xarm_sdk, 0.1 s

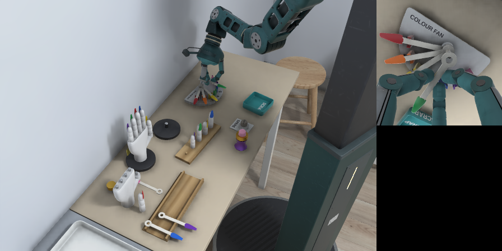R 467 15 76, -1 0 -100, 37 -93 0, 11, tips 0 -17 152, 11 6 152, -10 6 152. Base. Camera -475 801 997, 59 -42 -69, -59 -81 0
arm.set_servo_cartesian([466.6, 15.0, 75.9, -179.9, 0.3, 21.5])
arm.set_gripper_position(63)
arm.move_thumb(0.0, -16.9, 152.4)
arm.move_index(10.8, 6.3, 152.3)
arm.move_middle(-10.4, 6.0, 152.2)
base.move(0.0, 0.0, 0.0)

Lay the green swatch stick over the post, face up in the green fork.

arm.set_servo_cartesian([467.5, 14.4, 67.9, -180.0, 0.2, 21.5])
arm.set_gripper_position(42)
arm.move_thumb(0.0, -14.6, 151.4)
arm.move_index(8.6, 5.3, 151.1)
arm.move_middle(-8.9, 4.7, 152.0)
